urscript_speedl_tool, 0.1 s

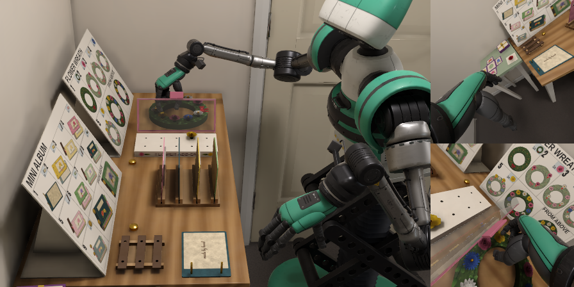R -131 863 1664, 3 100 -9, -93 -1 -37, 26, tips 15 19 124, 15 75 126, 6 45 69, -10 42 60, -22 40 55. L 176 717 816, 0 100 0, 99 0 11, 96, tips 15 12 123, 21 -106 124, 4 -106 125, -13 -107 122, -28 -104 102. Base. Camera 924, 2 52 86, 100 -3 0

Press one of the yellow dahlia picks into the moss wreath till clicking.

speedl(in_tool([0.002, -0.028, 0.033, 0.00, 0.00, 0.00]), a=5) # right
rq_move(185) # right
set_thumb([0.000, 0.000, 0.000]) # right
set_index([0.000, 0.000, 0.000]) # right
set_middle([0.000, 0.000, 0.000]) # right
set_ring([0.000, 0.005, 0.010]) # right
set_little([0.000, 0.000, 0.000]) # right
speedl(in_tool([0.000, 0.000, 0.000, 0.00, 0.00, 0.00]), a=5) # left
rq_move(0) # left
set_thumb([0.000, 0.000, 0.000]) # left
set_index([0.000, 0.000, 0.000]) # left
set_middle([0.000, 0.000, 0.000]) # left
set_ring([0.000, 0.000, 0.000]) # left
set_little([0.000, 0.000, 0.000]) # left
set_base([0.000, 0.000, 0.00])
